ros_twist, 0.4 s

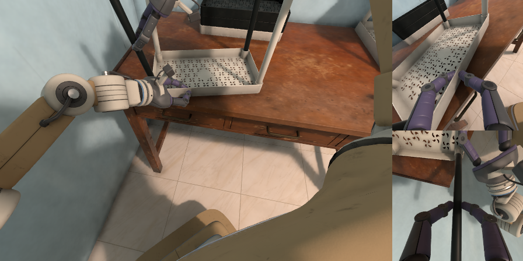R 540 -155 175, 28 57 -77, -90 44 0, 12, tips 0 -15 146, 0 14 146. L 476 -243 28, 17 -84 -51, -96 -2 -29, 1, tips 0 9 146, 0 -8 146. Camera 117 -42 403, 48 -32 -82, -55 -83 0

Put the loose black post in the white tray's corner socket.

right_twist: {linear: {x: -0.007, y: -0.016, z: -0.011}, angular: {x: 0.16, y: -0.07, z: 0.00}}
right_gripper: {position: 0.000}
right_thumb: {thumb_x: 0.000, thumb_y: 0.000, thumb_z: 0.000}
right_index: {index_x: 0.000, index_y: 0.000, index_z: 0.000}
left_twist: {linear: {x: 0.000, y: 0.000, z: 0.000}, angular: {x: 0.00, y: 0.00, z: 0.00}}
left_gripper: {position: 0.000}
left_thumb: {thumb_x: 0.000, thumb_y: 0.000, thumb_z: 0.000}
left_index: {index_x: 0.000, index_y: 0.000, index_z: 0.000}
